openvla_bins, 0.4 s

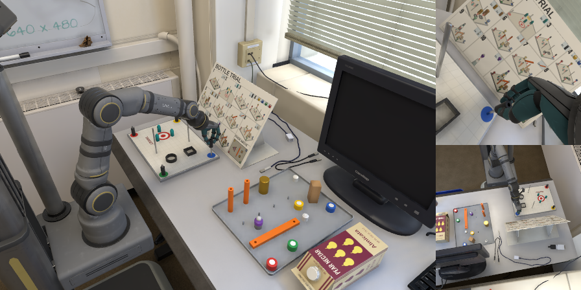R -28 -15 1233, 1 80 60, 78 -38 49, 8, tips 13 28 104, 20 48 105, 6 50 105. Base. Camera 1541, -1 -80 -60

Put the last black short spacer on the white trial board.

128 136 133 128 128 128 0 128 128 128 128 128 128 128 128 128 128 128 128
